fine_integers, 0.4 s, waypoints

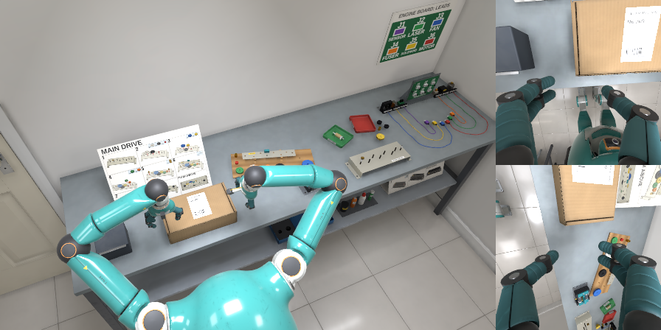R 417 -203 206, 39 -1 -92, 92 -2 39, 59, tips 0 -39 145, 12 38 147, -12 38 146. L 437 103 188, 17 0 -99, -13 -99 -2, 70, tips 0 44 145, 12 -43 146, -12 -43 146. Base. Camera -347 123 1345, 60 -26 -76, -39 -92 1
41686,-20274,20596,20197,19818,4036,5940,0,-3869,14527,1151,3772,14655,-1152,3789,14632,43670,10283,18774,-31113,2082,-2629,6961,0,4402,14548,1152,-4254,14637,-1151,-4283,14647,0,0,0

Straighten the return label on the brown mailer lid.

done
